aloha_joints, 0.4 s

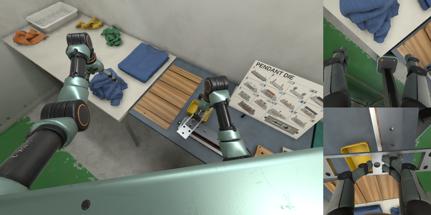R joints 6 7 103 8 -109 -127, 438 -267 135, -2 2 -100, -62 78 3, 17, tips 0 -17 145, 12 16 146, -12 17 146. L joints 51 0 48 0 -99 90, 656 235 220, 0 0 -100, 0 -100 0, 126, tips 0 75 145, 12 -74 147, -12 -74 147. Torso joints 863. Base. Camera 119 -13 807, 50 -7 -87, -14 -99 0
[0.891, -0.001, 0.841, -0.002, -1.732, 1.571, 1.00, 0.000, 0.075, 0.145, 0.012, -0.074, 0.147, -0.012, -0.074, 0.147, 0.102, 0.115, 1.797, 0.143, -1.911, -2.208, 0.13, 0.000, -0.017, 0.145, 0.012, 0.016, 0.146, -0.012, 0.017, 0.146, 0.863, 0.000, 0.000, 0.000]

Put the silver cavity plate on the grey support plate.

[0.913, 0.006, 0.790, 0.006, -1.706, 1.567, 1.00, 0.000, 0.075, 0.145, 0.012, -0.074, 0.147, -0.012, -0.074, 0.147, 0.117, 0.101, 1.783, 0.125, -1.916, -2.214, 0.02, 0.000, 0.010, 0.130, 0.012, -0.007, 0.136, -0.012, -0.006, 0.136, 0.863, -0.045, -0.027, -0.047]
